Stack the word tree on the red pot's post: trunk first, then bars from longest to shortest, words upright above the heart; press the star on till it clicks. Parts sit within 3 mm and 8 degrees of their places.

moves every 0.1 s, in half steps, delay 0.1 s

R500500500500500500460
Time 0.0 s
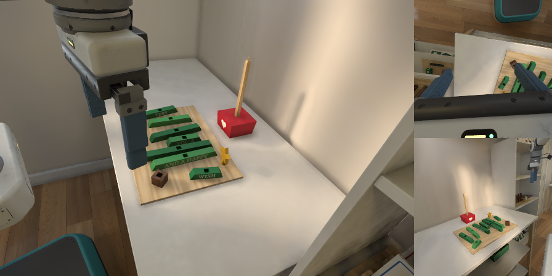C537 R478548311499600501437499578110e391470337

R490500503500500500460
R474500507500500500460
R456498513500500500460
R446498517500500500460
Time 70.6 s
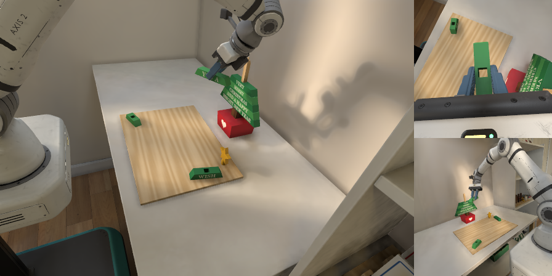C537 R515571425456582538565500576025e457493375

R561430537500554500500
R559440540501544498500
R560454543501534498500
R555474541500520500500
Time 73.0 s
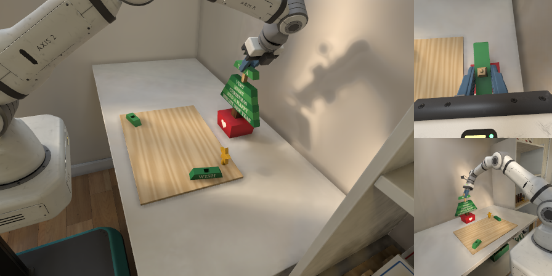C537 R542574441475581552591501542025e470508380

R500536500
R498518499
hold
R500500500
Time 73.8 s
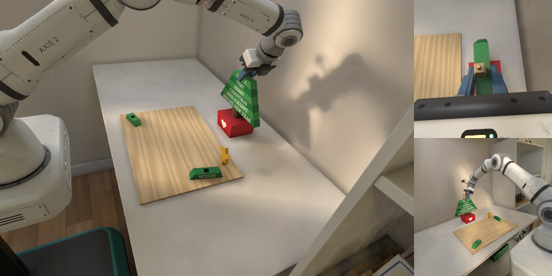C537 R542580441475581552591501542025e471510381

hold
R500500500
hold
hold
R502490494
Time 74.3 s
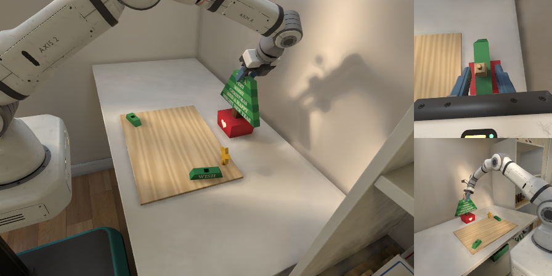C537 R542581441475581552591501542041e471510380

R508470484
R514454465498494499500
R515450439496486499500
R511462418494476498500
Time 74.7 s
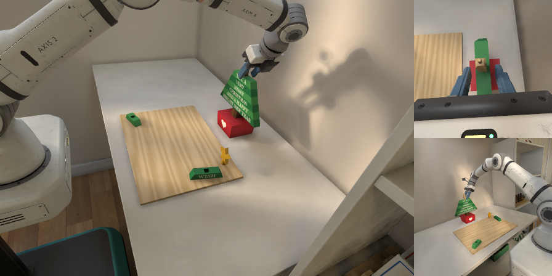C537 R543575438474582552590501544041e471509379

R503482405495464496500
R493508398493452495500
R480530398492444493500
R467550403492442493500
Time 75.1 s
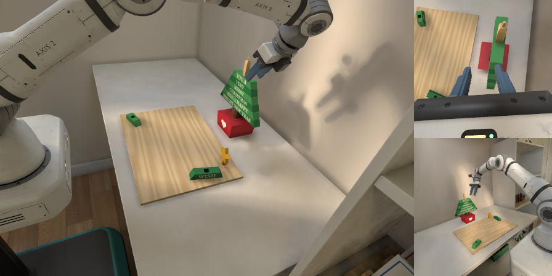C537 R544571418466584541577500564041e474511373

R455564412493442491500
R449574422493440491500
R444578429494440489500
R445580431494440487500
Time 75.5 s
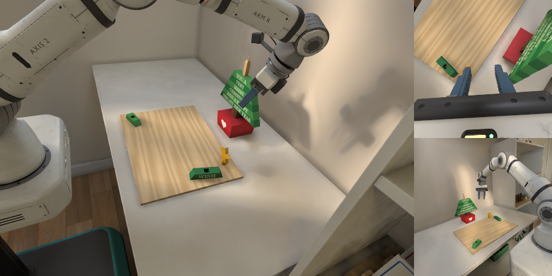C537 R536584400458588521544499590041e472507370

R447580432496440488500
R450578435497444490500
R456572442497452490500
R458570447499462491500
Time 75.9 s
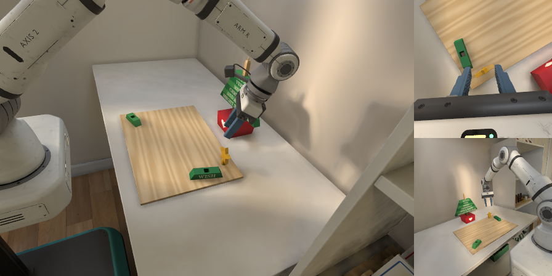C537 R524600386461592502502499600041e467501368

R457570451500474494500
R461568457499486497500
R469556469
R479538483
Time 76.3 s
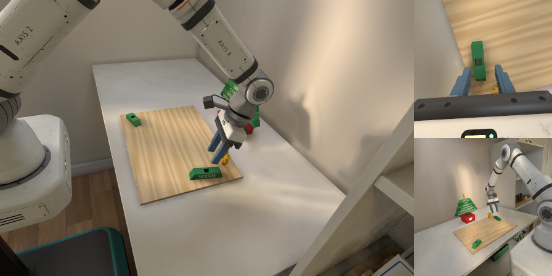C537 R515615375466594494482499598041e466499366

R490516494
R496504499
hold
hold
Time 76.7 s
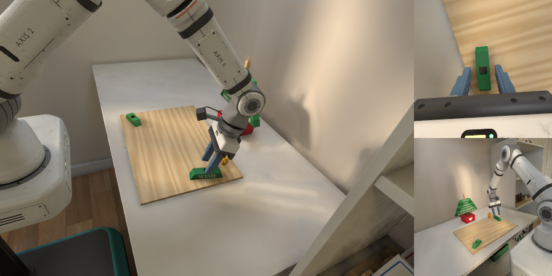C537 R513620373466594494482500598041e467500366

R500516500
R500534500
R502542501
R500534500
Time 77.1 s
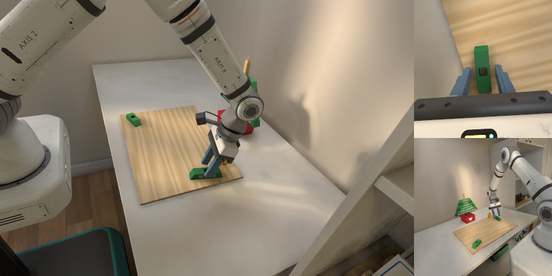C537 R513624373466594494482500598041e468502366

R500520500
hold
hold
R500498500501500498460
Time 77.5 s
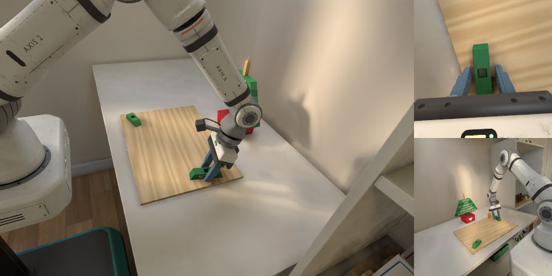C537 R513629373466594494482500598041e471505366

hold
hold
hold
hold
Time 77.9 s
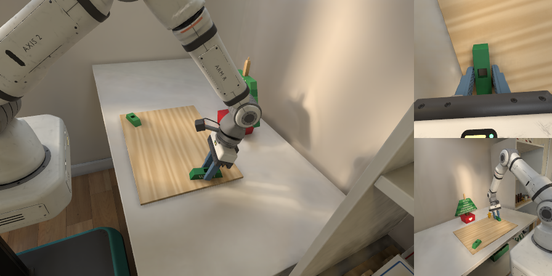C537 R513629373466594494482500598026e470505366

hold
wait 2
R500476500
R499450502500504500500
R500422506500512500500
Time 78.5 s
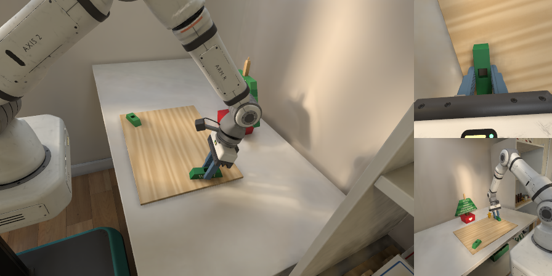C537 R513627373466594494482500598025e470504366

R504406512501520503500
R506396522501530503500
R508394529500540500500
R512396539500544500500
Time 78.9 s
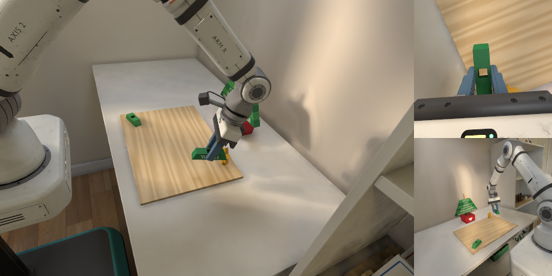C537 R514609376465594499496499600025e462495365

R514400546500546500500
R519406555501546503500
R523410563502546501500
R526416570500544500500
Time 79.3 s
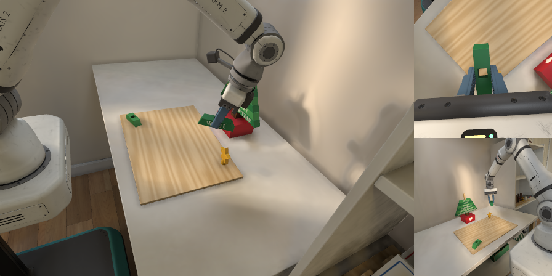C537 R517587385467594510529500596025e455489365

R526420577500544500500
R529426580502546501500
R532432583502546501500
R537440587502546501500
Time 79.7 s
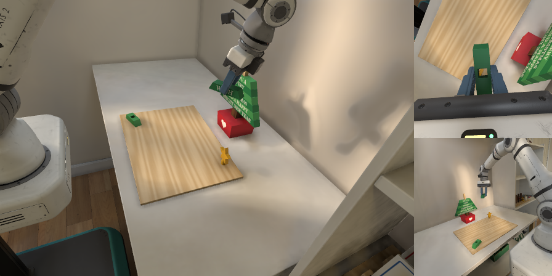C537 R523570401472594520558500581025e453488368

R539446593500544500500
R543450592501544498500
R548458592501542498500
R549476588503532499500
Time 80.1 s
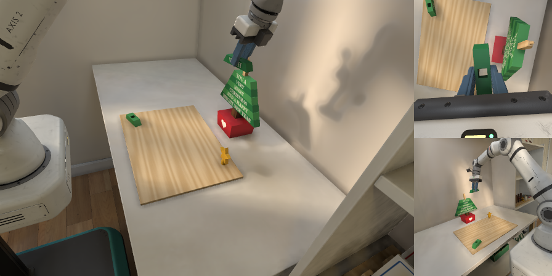C537 R531558420479594527581501558025e456492374

R546496585502522501500
R535508570500514500500
R523512552
R509508525
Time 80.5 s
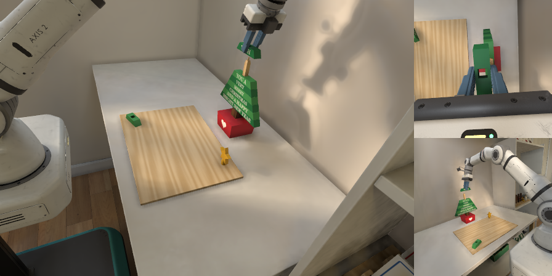C537 R540555436484594531590501543025e464503383

hold
hold
R500498500
hold
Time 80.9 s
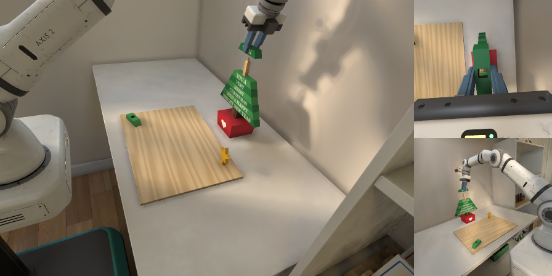C537 R542557441485594531591501542025e465505385

hold
R498506499
R500516500
R500524500
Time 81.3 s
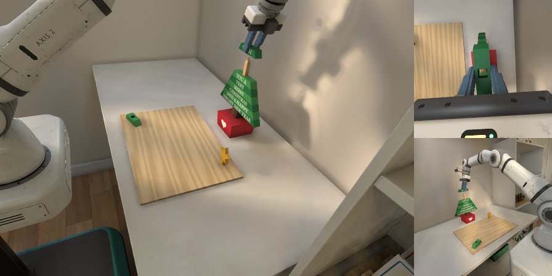C537 R542557441485594531591501542025e466506385

R500526500
R499526497
R501526498
R500532500
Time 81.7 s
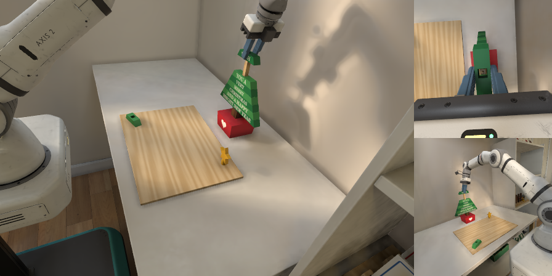C537 R542562441485594531591501542025e466506385

R500536500
R500540500
R500538500
R500532500
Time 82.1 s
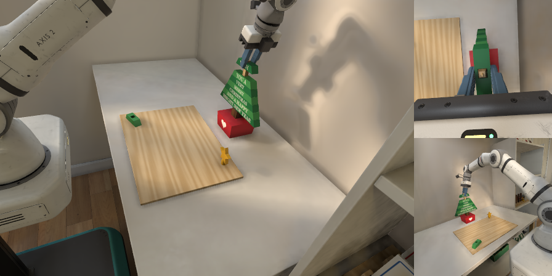C537 R542569441485594531591501542025e466506385

R500524500
hold
hold
R500500500
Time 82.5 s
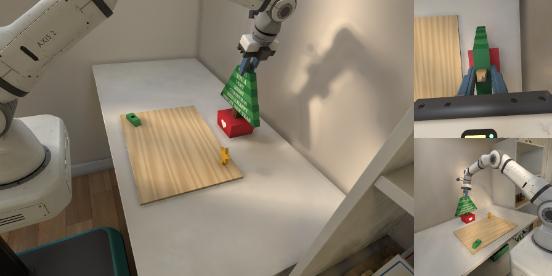C537 R542576441485594531591501542025e466507385

hold
R500500500500500500516
hold
hold
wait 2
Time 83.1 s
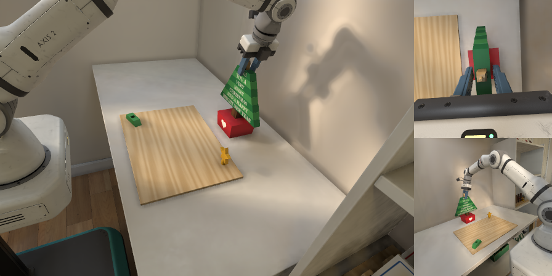C537 R542576441485594531591501542038e466507385

hold
R500494500
R501474498502500501500
R501450496
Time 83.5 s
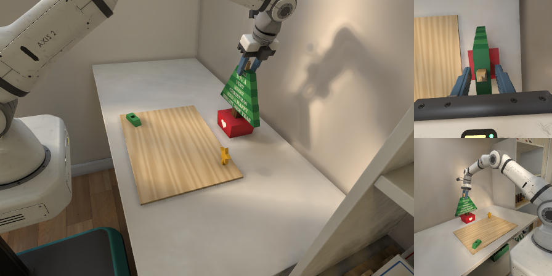C537 R542575441485594531591501542041e466507385

R498424499502498501500
R491412507503496503500
R474428518505496504500
R454460523507496503500
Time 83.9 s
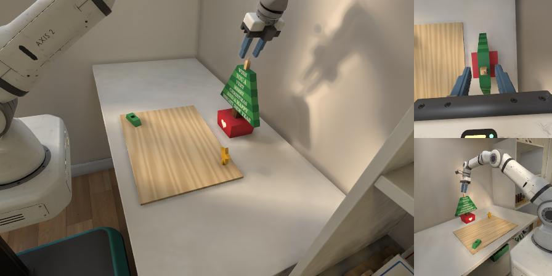C537 R541559441483593533590501543041e466506385

R428498523509494504500
R412528517509492506500
R403548505510492506500
R405558497512492507500
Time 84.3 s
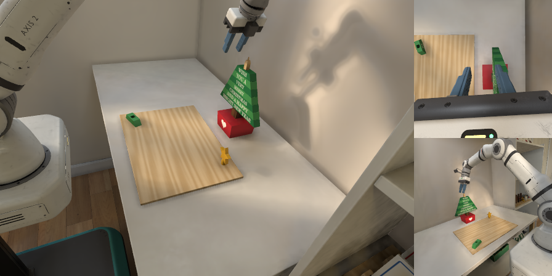C537 R526560446479590537588501548041e457496384

R405562491512490507500
R406564489510490506500
R406566487510490506500
R407566485510492508500
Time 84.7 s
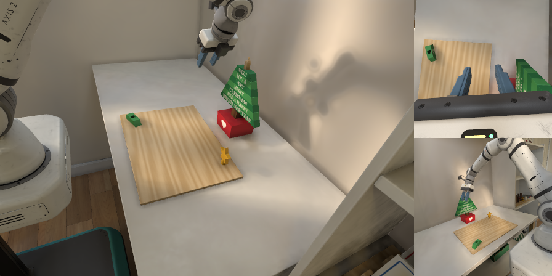C537 R505574444472586544585500553041e446487380

R410566484510492508500
R409566486510490508500
R407564485510490508500
R406564487510492508500
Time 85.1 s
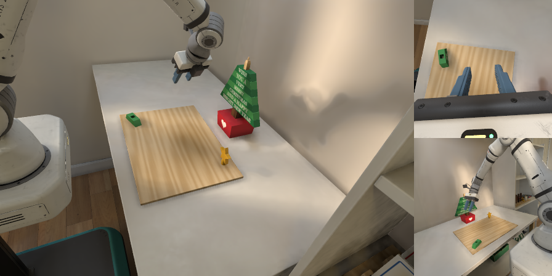C537 R486588441465581548581500559041e441484378

R406564487510492508500
R406564489510490508500
R405564491510490508500
R406564493510492508500
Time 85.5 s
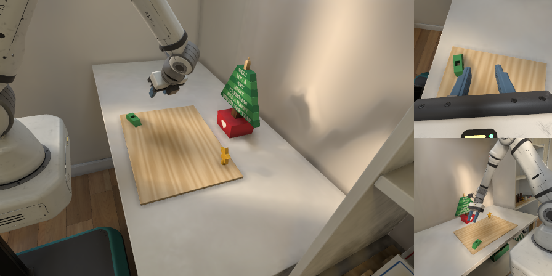C537 R466602438458575551577500564041e441484380

R410564495
R419562494503496503500
R439554496
R460542497
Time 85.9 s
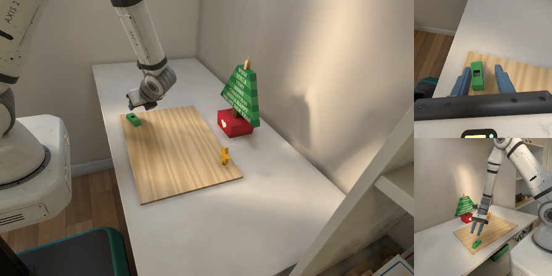C537 R447615437453571552575500566041e443487385

R481522499
R493506502
R500500500
hold
R500502500
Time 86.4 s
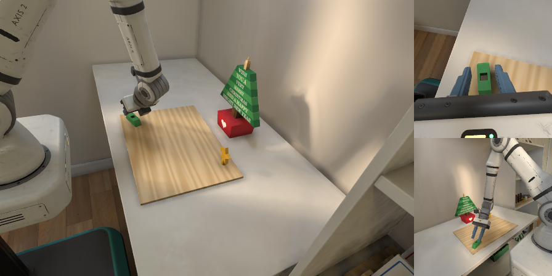C537 R444619437453571552575500566041e445490389

R500518500
R500534500
R500540500
R500534500
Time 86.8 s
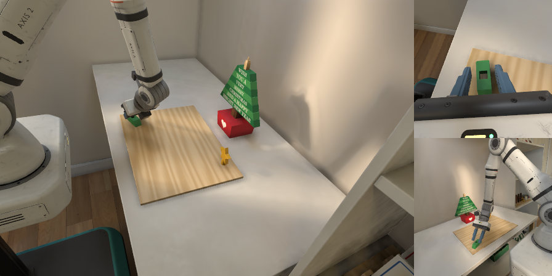C537 R444624437453571552575500566041e448492390

R500520500
hold
hold
R498498499502500501460
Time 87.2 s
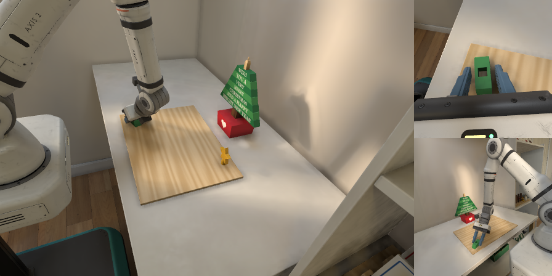C537 R444628437453571552575500566041e451496393

hold
R500500500
hold
hold
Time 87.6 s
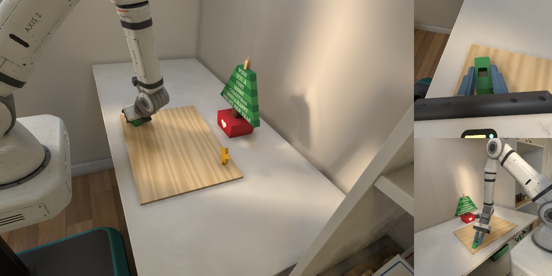C537 R444628437453571553575500566025e451496392

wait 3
R501476498500498500500
R503450499500494500500
R504430495500482500500
R507426492500470500500
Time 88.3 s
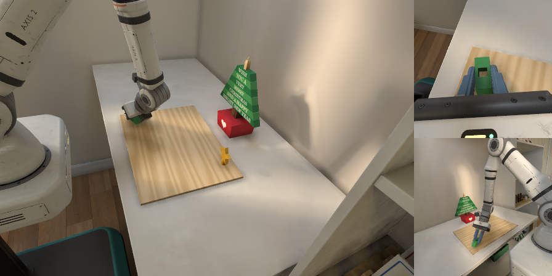C537 R444623437452571552574500568025e448492390

R515428489500458500500
R519430484499448502500
R523436481497444501500
R527442481499442502500
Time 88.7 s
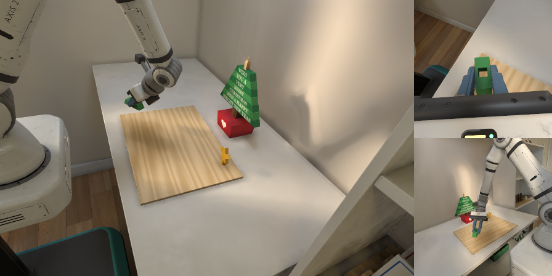C537 R447607435439570537551500586025e442486386

R532446478500440500500
R538450479500440500500
R543452478500442500500
R545454479499442502500
